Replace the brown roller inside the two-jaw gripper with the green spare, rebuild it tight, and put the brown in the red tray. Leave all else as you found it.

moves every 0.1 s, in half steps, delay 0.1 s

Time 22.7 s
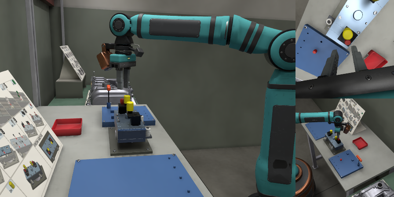C513 R477543474500600500452500412030

hold
hold
hold
R502514499
R502530499
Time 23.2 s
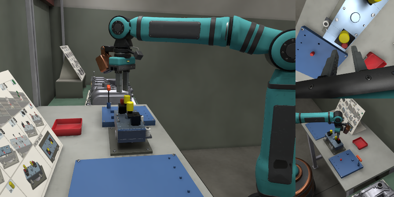C513 R477544473500600500452500412030

R502546499
R502550499
R502542499
R502530499
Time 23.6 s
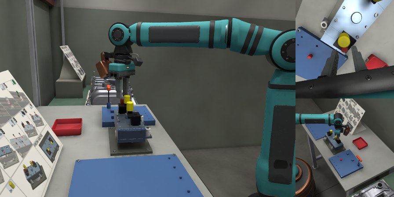C513 R477552473500600500452500412030

R502514499
hold
hold
R504498498500500500469
